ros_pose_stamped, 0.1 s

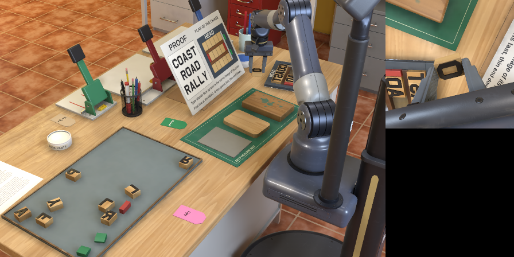R 475 -389 94, 0 0 -100, 84 54 0, 41. Base. Camera -403 1432 1189, 45 -69 -57, -84 -55 0
pose: {position: {x: 0.4752, y: -0.3895, z: 0.0943}, orientation: {x: 0.478, y: 0.878, z: 0.000, w: 0.001}}
gripper: {position: 0.0409}
base: {forward: 0.0000, left: 0.0000, turn_left: 0.000}

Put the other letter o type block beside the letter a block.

pose: {position: {x: 0.4755, y: -0.3885, z: 0.0946}, orientation: {x: 0.478, y: 0.878, z: 0.000, w: 0.001}}
gripper: {position: 0.0349}
base: {forward: 0.0003, left: -0.0153, turn_left: 0.000}
